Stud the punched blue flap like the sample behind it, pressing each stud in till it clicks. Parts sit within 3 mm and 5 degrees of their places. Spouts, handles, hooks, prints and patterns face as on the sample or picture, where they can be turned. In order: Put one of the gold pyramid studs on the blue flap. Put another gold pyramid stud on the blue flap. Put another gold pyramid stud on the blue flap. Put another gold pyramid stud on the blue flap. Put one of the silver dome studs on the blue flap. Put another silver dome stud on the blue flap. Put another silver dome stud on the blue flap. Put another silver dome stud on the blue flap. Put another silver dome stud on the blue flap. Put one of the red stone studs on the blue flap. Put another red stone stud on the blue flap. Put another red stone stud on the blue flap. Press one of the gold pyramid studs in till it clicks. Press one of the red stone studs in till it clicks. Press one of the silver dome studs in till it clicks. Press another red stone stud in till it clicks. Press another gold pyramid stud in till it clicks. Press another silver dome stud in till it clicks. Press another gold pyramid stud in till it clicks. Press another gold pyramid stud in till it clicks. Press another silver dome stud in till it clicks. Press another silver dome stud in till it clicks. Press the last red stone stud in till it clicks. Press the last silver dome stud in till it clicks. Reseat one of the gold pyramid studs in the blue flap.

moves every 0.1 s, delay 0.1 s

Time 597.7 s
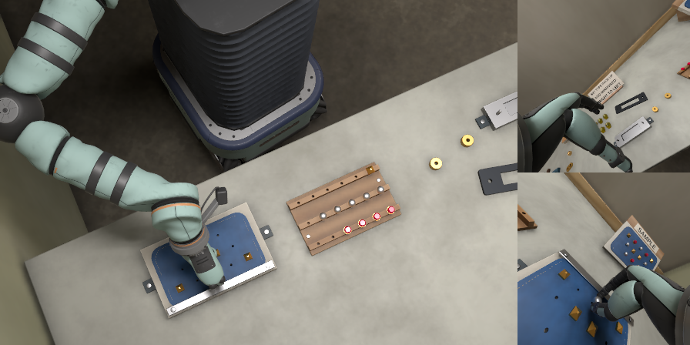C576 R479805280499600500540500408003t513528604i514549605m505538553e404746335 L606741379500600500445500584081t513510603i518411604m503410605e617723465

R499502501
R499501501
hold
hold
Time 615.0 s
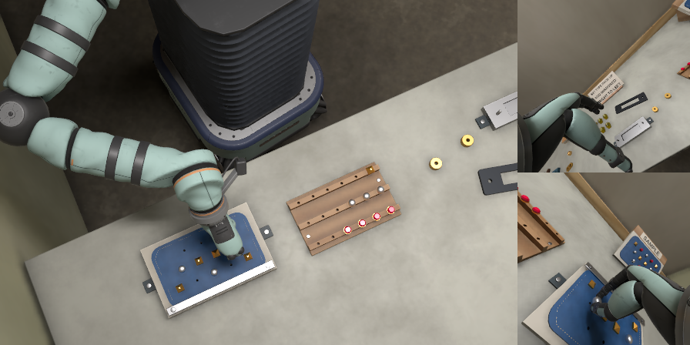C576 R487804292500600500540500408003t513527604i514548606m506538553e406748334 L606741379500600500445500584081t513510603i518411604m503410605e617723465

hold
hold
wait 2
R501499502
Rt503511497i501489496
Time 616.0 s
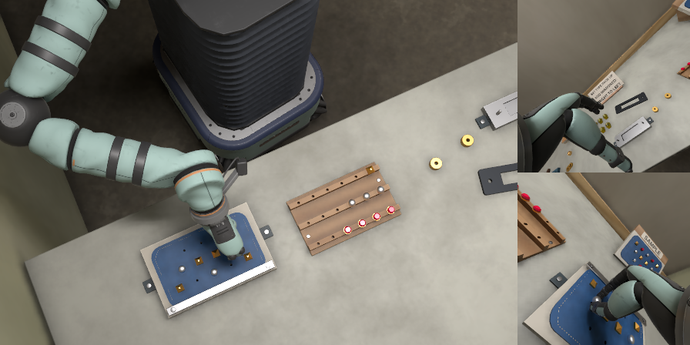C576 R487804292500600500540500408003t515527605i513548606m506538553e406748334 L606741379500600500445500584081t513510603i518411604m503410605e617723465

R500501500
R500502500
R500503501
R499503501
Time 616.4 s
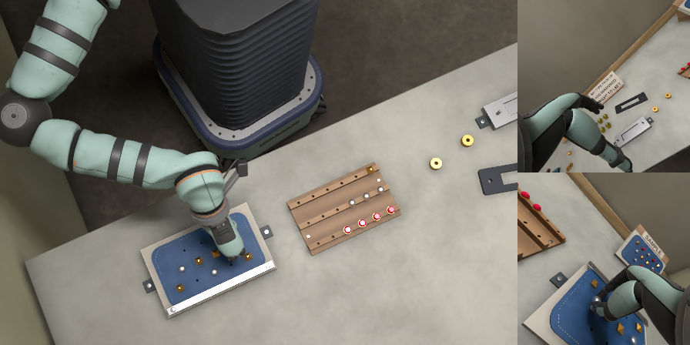C576 R487806292500600500540500408003t515528605i513548606m506538553e407749334 L606741379500600500445500584081t513510603i518411604m503410605e617723465

Rt500510497
R499501501
hold
hold
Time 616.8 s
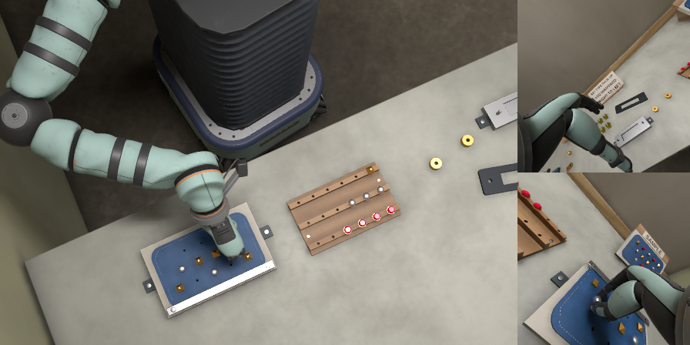C576 R487806292500600500540500408003t515528605i513548606m506538553e407749334 L606741379500600500445500584081t513510603i518411604m503410605e617723465

R499498501
R499495501
R500494500t499511497
R500494500
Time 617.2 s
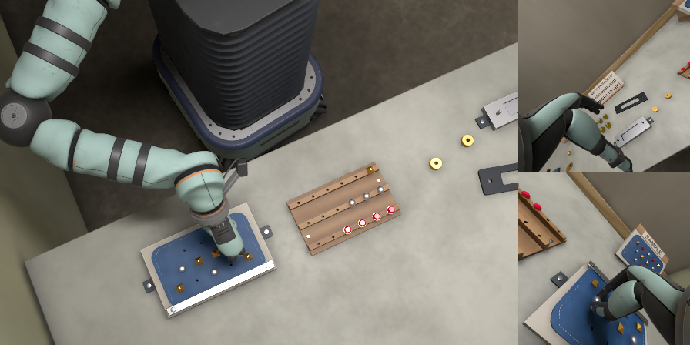C576 R487805292500600500540500408003t515528605i513548606m506538553e406749334 L606742379500600500445500584081t513510603i518411604m503410605e617723465

hold
hold
hold
hold
hold
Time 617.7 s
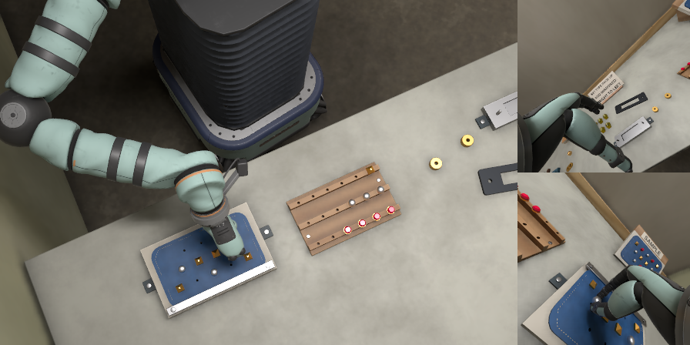C576 R487804292500600500540500408003t514527605i513548606m506538553e406748334 L606741379500600500445500584081t513510603i518411604m503410605e617723465

R499500501
R499501501
R499502501
R499503501
R499502501
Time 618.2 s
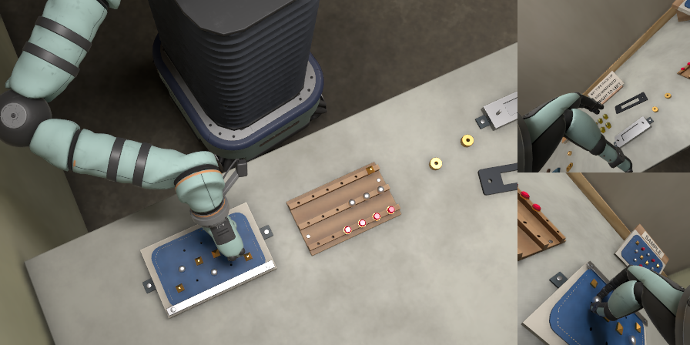C576 R487805292500600500540500408003t514527605i513548606m506538553e406749334 L606741379500600500445500584081t513510603i518411604m503410605e617723465

R500501501
hold
hold
hold
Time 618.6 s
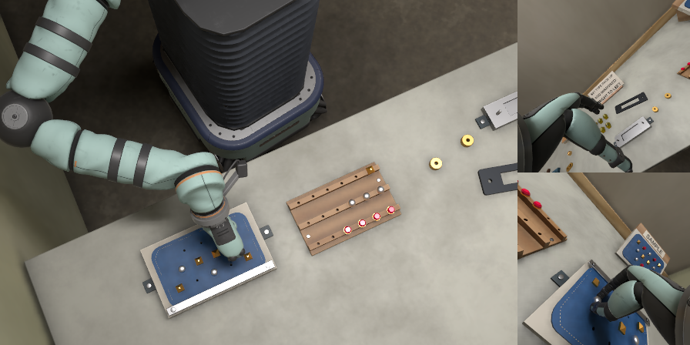C576 R487807292500600500540500408003t514527605i513548606m506538553e407750334 L606741379500600500445500584081t513510603i518411604m503410605e617723465

Rt500506498i501494498
Rt501500500i500499500
Rt500499500i500501500
Rt500498500i500502500
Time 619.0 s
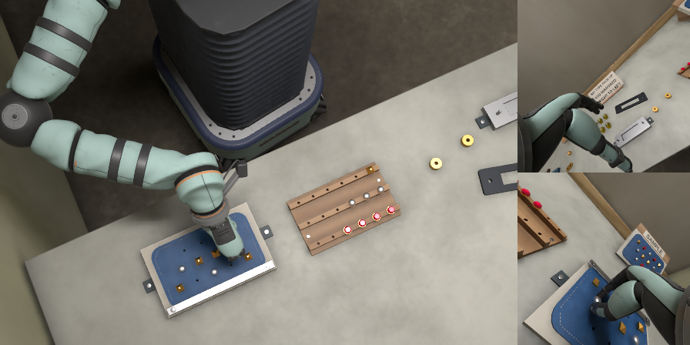C576 R487807292500600500540500408005t514526605i513549606m506538553e407750334 L606741379500600500445500584081t513510603i518411604m503410605e617723465

Rt500498500
Rt500497500i500503500
Rt499496500i499506500m500499503
Rt499499500i499505500
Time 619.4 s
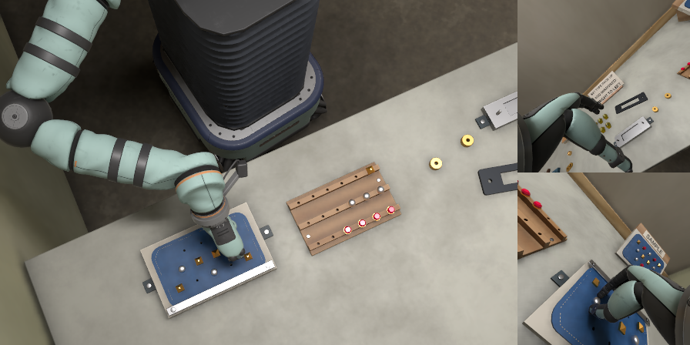C576 R487807292500600500540500408009t514524605i513552606m506538553e407750334 L606741379500600500445500584081t513510603i518411604m503410605e617723465

Rm500499506
Rm499500504
Rm499500503
Rm500501503
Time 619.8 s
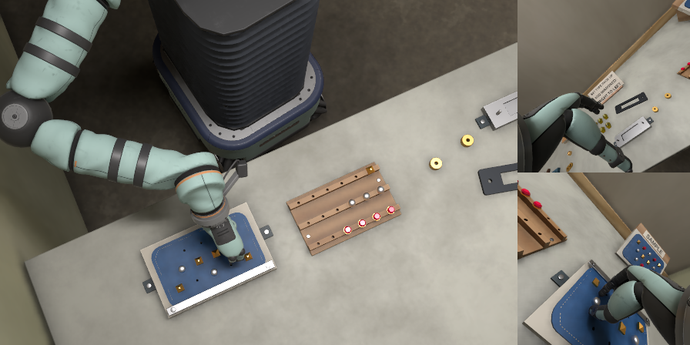C576 R487807292500600500540500408011t513523605i512556606m505537559e407750334 L606741379500600500445500584081t513510603i518411604m503410605e617723465

Rm500500502
Rm500500502
R499497501
R499496501m500500502
R500493501m500500501
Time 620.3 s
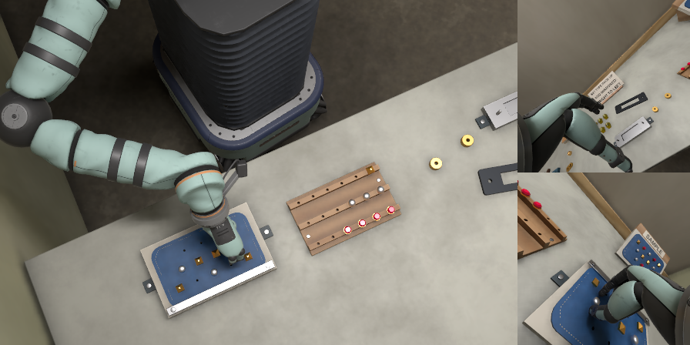C576 R487806292500600500540500408011t513523605i512556606m505537561e406749334 L606741379500600500445500584081t513510603i518411604m503410605e617723465

R501489501
R507486503
R518486508
R530489512
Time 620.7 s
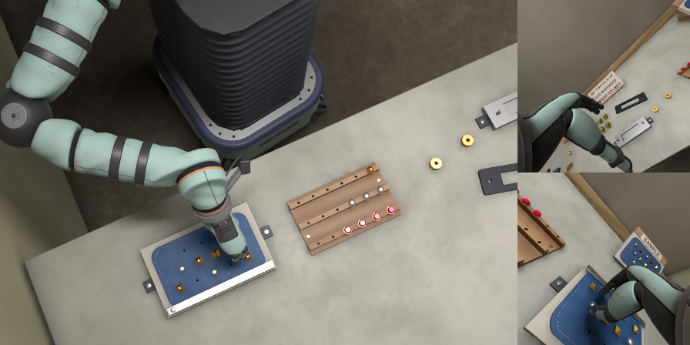C576 R489802293500600500540500408011t513523605i512556606m505537562e407748334 L606741379500600500445500584081t513510603i518411604m503410605e617723465

R540492515
R545495517
R546497517e542510488
R545497517
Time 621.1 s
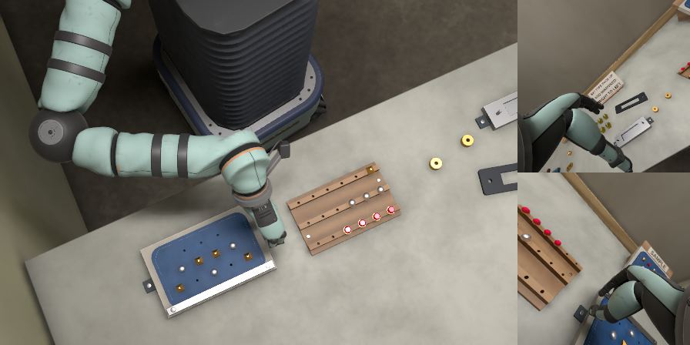C576 R507800299500600500540500408011t513523605i512556606m505537562e420753329 L606741379500600500445500584081t513510603i518411604m503410605e617723465

R545498518
R545499518
R545501517
R541502515
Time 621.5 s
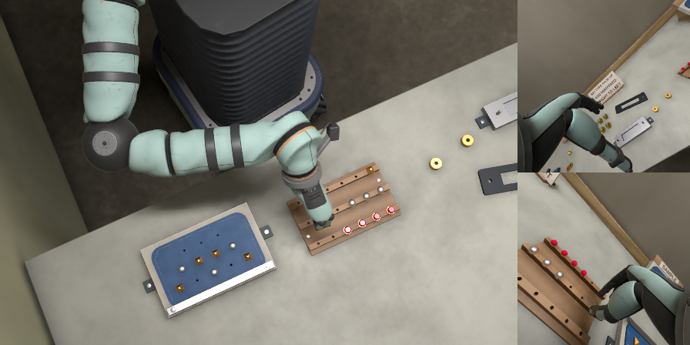C576 R527800307499600500540500408011t513523605i512556606m505537562e440756326 L606741379500600500445500584081t513510603i518411604m503410605e617723465

R534504514
R524505510
R514505506
R507504503
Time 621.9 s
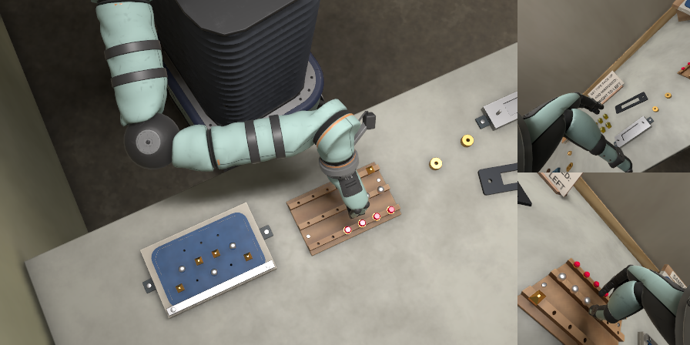C576 R541802312499600500540500408011t513523605i512556606m505537562e456759328 L606742379500600500445500584081t513510603i518411604m503410605e617723465

R501502502
R499501501
hold
hold
